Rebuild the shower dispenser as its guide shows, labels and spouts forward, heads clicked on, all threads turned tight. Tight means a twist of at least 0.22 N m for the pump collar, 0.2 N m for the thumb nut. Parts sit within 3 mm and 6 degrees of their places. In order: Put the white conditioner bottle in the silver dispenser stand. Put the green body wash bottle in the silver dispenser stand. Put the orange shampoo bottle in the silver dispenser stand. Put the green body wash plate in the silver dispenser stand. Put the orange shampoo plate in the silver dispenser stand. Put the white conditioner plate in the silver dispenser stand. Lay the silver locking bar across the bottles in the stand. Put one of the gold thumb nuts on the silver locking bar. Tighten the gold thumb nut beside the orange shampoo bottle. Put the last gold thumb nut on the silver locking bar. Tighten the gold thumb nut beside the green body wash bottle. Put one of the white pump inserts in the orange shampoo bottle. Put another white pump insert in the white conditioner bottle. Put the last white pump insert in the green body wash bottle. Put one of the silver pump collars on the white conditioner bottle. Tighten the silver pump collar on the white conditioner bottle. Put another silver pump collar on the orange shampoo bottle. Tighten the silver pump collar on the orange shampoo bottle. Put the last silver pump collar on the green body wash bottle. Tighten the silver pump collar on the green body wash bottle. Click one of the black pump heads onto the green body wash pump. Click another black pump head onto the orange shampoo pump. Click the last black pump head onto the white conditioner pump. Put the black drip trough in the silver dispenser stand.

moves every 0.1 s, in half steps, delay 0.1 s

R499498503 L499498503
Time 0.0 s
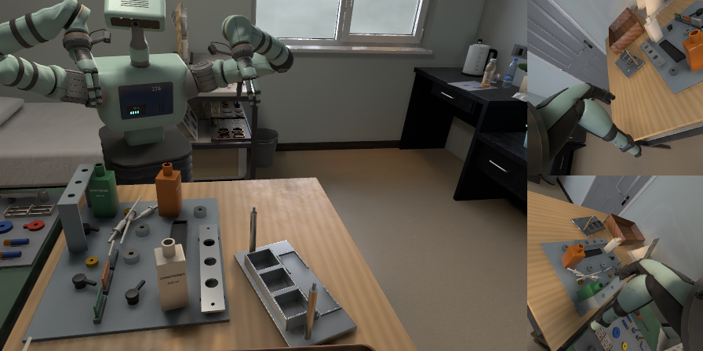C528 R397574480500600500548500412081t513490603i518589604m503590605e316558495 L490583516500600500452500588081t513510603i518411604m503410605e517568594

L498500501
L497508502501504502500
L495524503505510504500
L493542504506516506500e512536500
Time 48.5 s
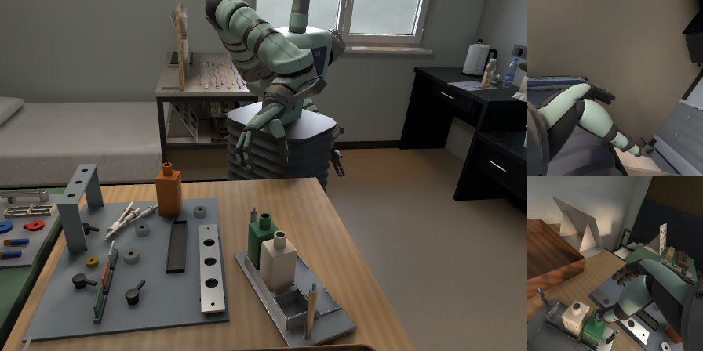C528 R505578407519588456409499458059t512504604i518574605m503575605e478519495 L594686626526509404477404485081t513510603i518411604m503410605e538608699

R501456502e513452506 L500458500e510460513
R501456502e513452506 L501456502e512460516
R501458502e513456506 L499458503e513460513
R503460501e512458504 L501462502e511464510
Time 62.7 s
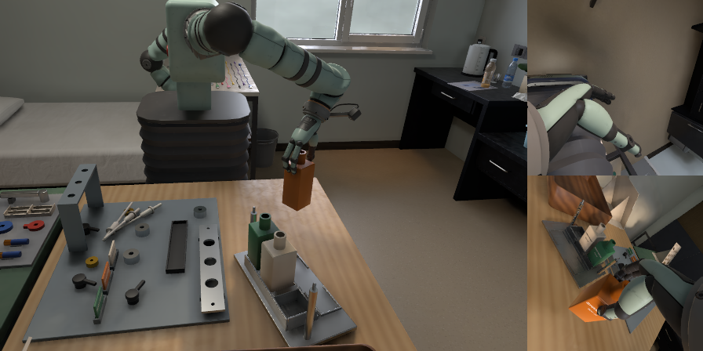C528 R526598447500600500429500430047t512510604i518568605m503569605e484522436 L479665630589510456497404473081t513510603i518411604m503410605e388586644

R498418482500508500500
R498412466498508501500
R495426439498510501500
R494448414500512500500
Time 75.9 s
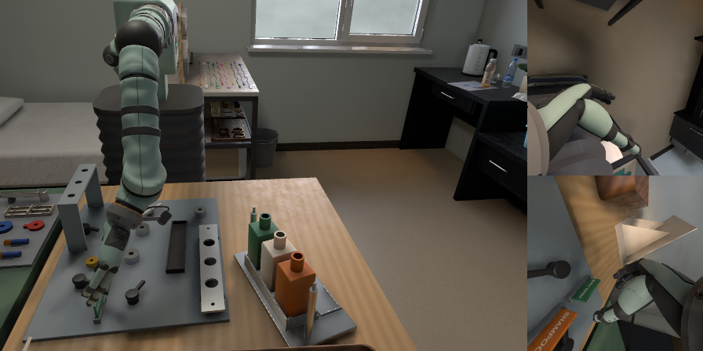C528 R430627375444582490517500402057t513497605i515585605m504548590e438536450 L436665648590510458497404473081t513510603i518411604m503410605e345586659

Ri498504498
hold
Rm501499494
Rm501500496
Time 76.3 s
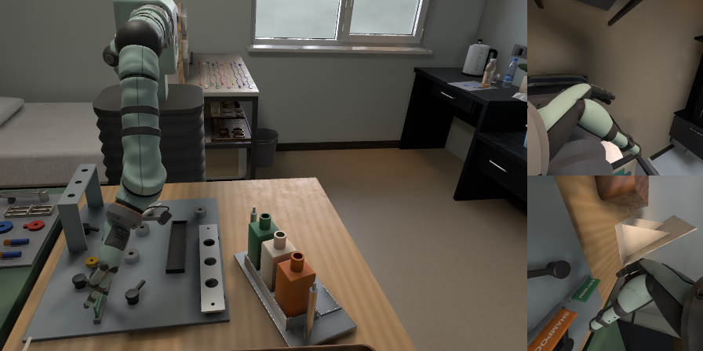C528 R430627375444582490517500402060t513490603i513588604m505536565e438536450 L436665648590510458497404473081t513510603i518411604m503410605e345586659

Rt500499500m500500496
Rt500504501i499489502
Rt500509501m500500499
Rt500512501
Rt500502501
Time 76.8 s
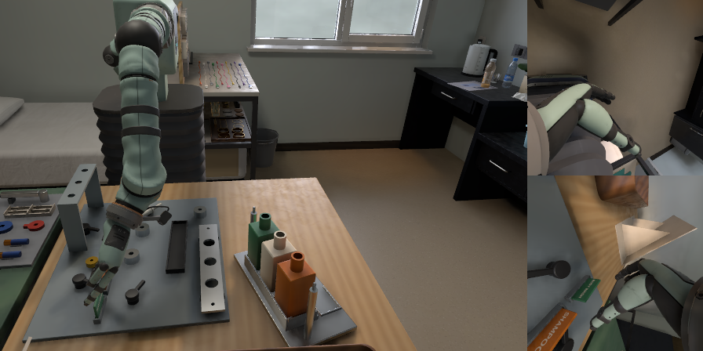C528 R430627375444582490517500402048t513496605i512578605m505536562e438536450 L436665648590510458497404473081t513510603i518411604m503410605e345586659

Rt500505501i500492500m500500498
Rt500497499i500499500m500501500
Rt500501499
Rt500500499i500503500m500500501
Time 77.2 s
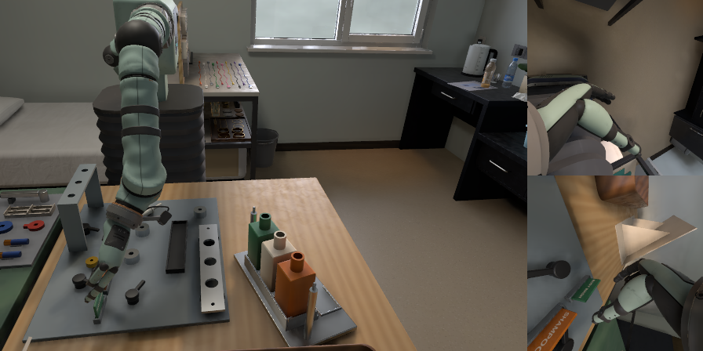C528 R430627375444582490517500402045t513498605i512575606m505537562e438536450 L436665648590510458497404473081t513510603i518411604m503410605e345586659

Rt500502499
Rt500503500
Rt500504500i501495500
Rt500501500i500501500
Rt500504500i500497500
Rt500500499i500502500
Rt500500499
Rt500499500
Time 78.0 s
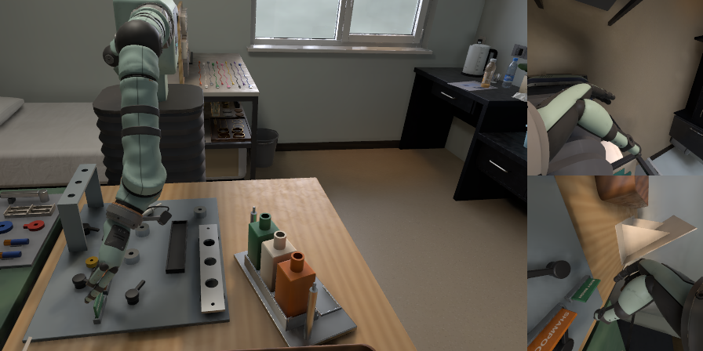C528 R430627375444582490517500402040t513503604i513575606m505537562e438536450 L436665648590510458497404473081t513510603i518411604m503410605e345586659

R502500503
R504512502
R507522503
R505528504
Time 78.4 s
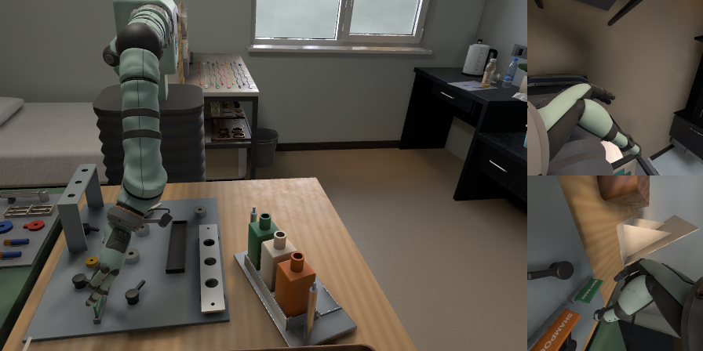C528 R430630375444582490517500402041t513502604i513576606m505537562e439539450 L436665648590510458497404473081t513510603i518411604m503410605e345586659

R504528502
R503522501
R502514503
hold
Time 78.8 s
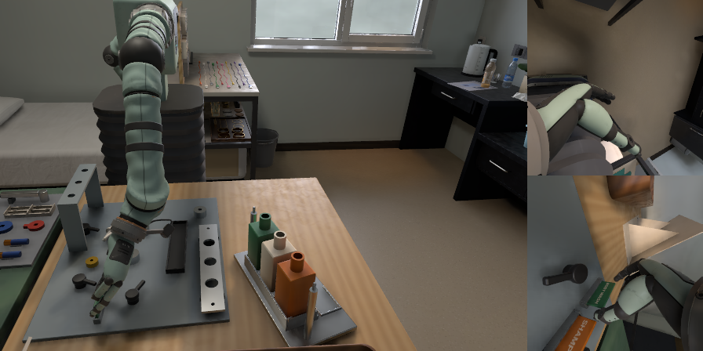C528 R431636375444582490517500402041t513502605i513576606m505537562e439544451 L436665648590510458497404473081t513510603i518411604m503410605e345586659

hold
R501496502
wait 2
Rt500504500i500497500
hold
Rt500504500i500497500
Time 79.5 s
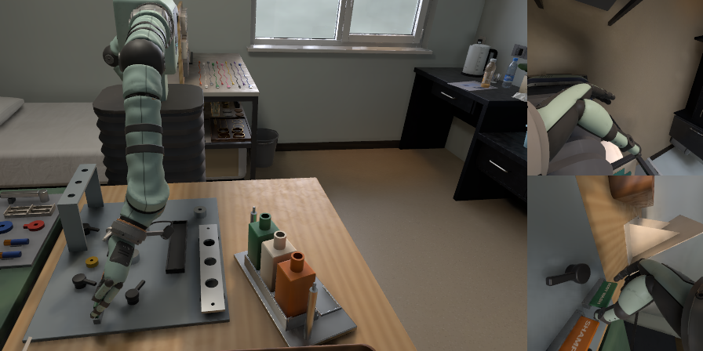C528 R431636375444582490517500402037t513505605i513573606m505537562e439545451 L436665648590510458497404473081t513510603i518411604m503410605e345586659

Rt500504500i500496500
Rt500504500
Ri500497500
Rt500499500i500496500
Rt500503500
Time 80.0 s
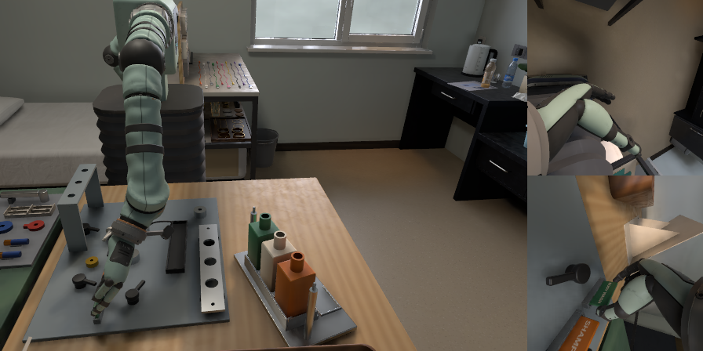C528 R431636375444582490517500402033t513508605i513571606m505537562e439545451 L436665648590510458497404473081t513510603i518411604m503410605e345586659

Rt501510499i501490499m500500498
Rt501518498i501486498m500500497
R502492503i501486498
R502482503t501519498i501483498m500500497
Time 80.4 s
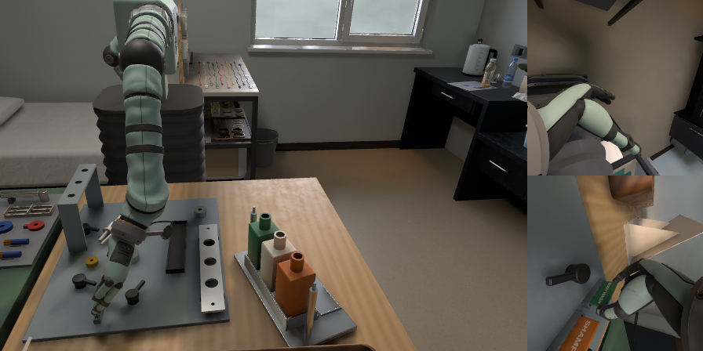C528 R431636375444582490517500402031t513509604i513569605m505537560e439544451 L436665648590510458497404473081t513510603i518411604m503410605e345586659

R501468502m500500497
R500454504
R502438503m500500497
R501424502
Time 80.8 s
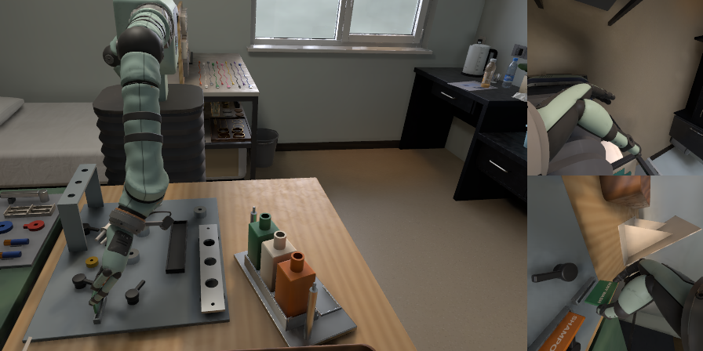C528 R431627375444582490518500402030t513510605i513569606m505537557e439535450 L436665648590510458497404473081t513510603i518411604m503410605e345586659

R501416502
R502412503m500500498
R502418503
R502432503
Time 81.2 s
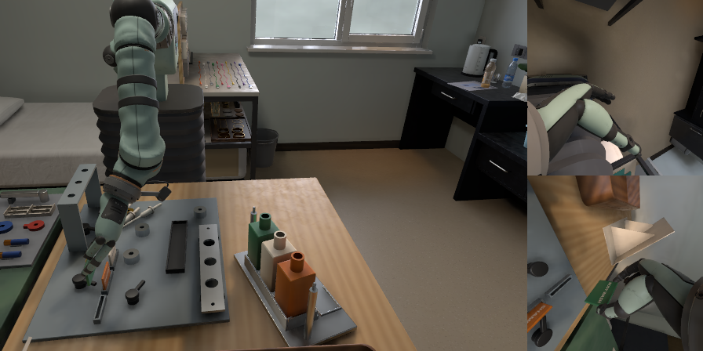C528 R431609375444582490518500402030t513510605i513569606m505537554e437520452 L436665648590510458497404473081t513510603i518411604m503410605e345586659

R502448503t500517497m500501498
R502464503
R501476502
R501486502
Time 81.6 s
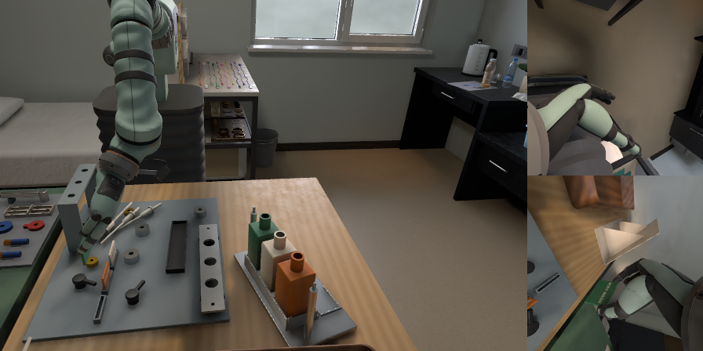C528 R431601375444582490518500402031t512510604i513569606m505538553e436514454 L436665648590510458497404473081t513510603i518411604m503410605e345586659

hold
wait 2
R505500504
R518506510
R539514518498496501500
